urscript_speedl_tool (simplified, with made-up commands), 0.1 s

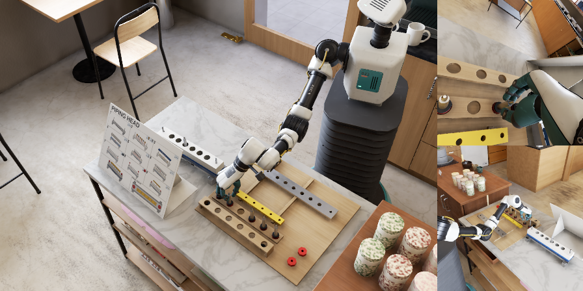R -34 1291 960, 0 100 0, -93 0 -37, 13, tips 15 31 124, 23 59 126, 6 59 125, -10 40 66, -21 39 60. Base. Camera 2160, -4 73 69, 100 6 0

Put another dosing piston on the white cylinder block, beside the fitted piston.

speedl(in_tool([0.000, 0.000, 0.000, 0.00, 0.00, 0.00]), a=5)
rq_move(239)
set_thumb([0.000, 0.011, 0.000])
set_index([0.000, -0.018, 0.000])
set_middle([0.000, -0.017, 0.000])
set_ring([0.000, 0.000, 0.000])
set_little([0.000, 0.000, 0.000])
set_base([0.000, 0.000, 0.00])
